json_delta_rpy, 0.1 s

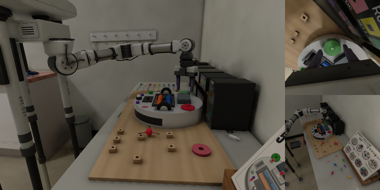R 818 164 117, 0 0 -100, 85 -53 0, 67. Base. Camera 720 -696 339, -15 95 -29, 99 15 -2

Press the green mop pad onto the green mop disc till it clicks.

{"arm": {"grip": 0.30}}
